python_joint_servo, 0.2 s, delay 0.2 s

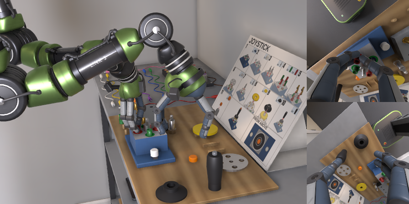R joints 4 4 110 -15 -81 -156, 519 -279 181, -7 4 -100, -86 50 7, 76, tips 0 -47 146, 12 46 147, -12 46 147. L joints -42 7 91 -36 -93 -91, 450 -34 92, 1 -11 -99, 66 75 -8, 3, tips 0 12 145, 12 -4 145, -12 -14 147. Torso joints 776. Base. Camera 272 -1111 601, 20 91 -37, 97 -23 -6
right.servo_j([0.077, 0.067, 1.918, -0.263, -1.414, -2.727])
right.gripper.move(0.076)
right.move_thumb(0.000, -0.047, 0.146)
right.move_index(0.012, 0.046, 0.147)
right.move_middle(-0.012, 0.046, 0.147)
left.servo_j([-0.725, 0.122, 1.586, -0.623, -1.626, -1.597])
left.gripper.move(0.003)
left.move_thumb(0.000, 0.012, 0.145)
left.move_index(0.012, -0.004, 0.145)
left.move_middle(-0.012, -0.014, 0.147)
torso.move(0.776)
base.move(0.000, 0.000, 0.000)

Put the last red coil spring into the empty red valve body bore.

right.gripper.move(0.077)
right.move_thumb(0.000, -0.048, 0.145)
right.move_index(0.012, 0.047, 0.147)
left.gripper.move(0.007)
left.move_thumb(0.000, 0.014, 0.145)
left.move_index(0.012, -0.006, 0.145)
left.move_middle(-0.012, -0.016, 0.147)
